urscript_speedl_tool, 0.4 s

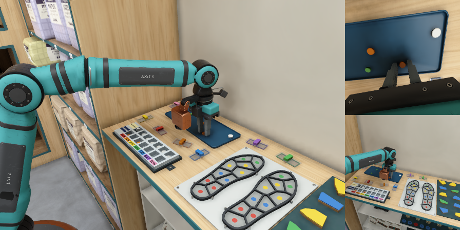R 84 503 826, 0 100 0, 62 0 -78, 25. Camera 523, -3 46 89, 100 7 0

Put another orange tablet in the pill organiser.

speedl(in_tool([0.000, 0.000, 0.001, 0.00, 0.00, 0.00]), a=5)
rq_move(255)
